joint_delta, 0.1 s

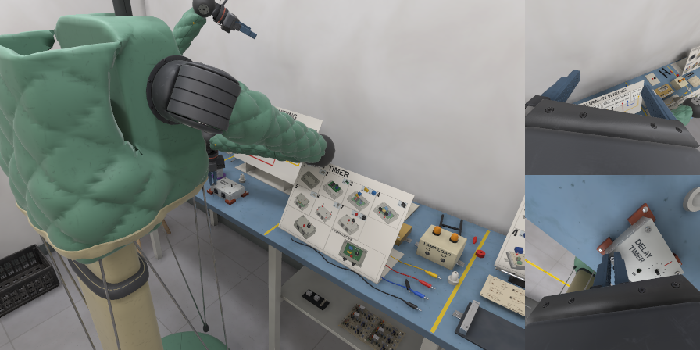R joints 59 4 -101 101 -123 84 42, 471 253 54, 0 0 -100, 86 -50 0, 8. L joints 50 46 -18 128 -118 83 16, 728 245 656, 74 -45 -51, -56 -82 -9, 110. Torso joints 871. Base. Camera -374 -815 840, 65 59 -49, 67 -74 -1

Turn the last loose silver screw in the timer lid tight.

R451507548499463543760492 B500500500
